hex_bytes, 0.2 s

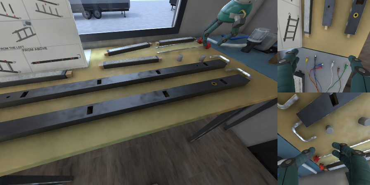R 343 160 461, 6 95 30, -98 0 20, 43, tips 0 -31 145, 12 29 146, -12 29 146. L -545 79 107, -12 98 18, 33 21 -92, 126, tips 0 75 145, 12 -74 147, -12 -74 147. Base. Head -15 48. Camera 241, 0 74 67, 100 0 0

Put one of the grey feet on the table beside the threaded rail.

8988567DD800800800A6E800800800800800800800800800800800800800800800000800800800800800800800800800800800800800800
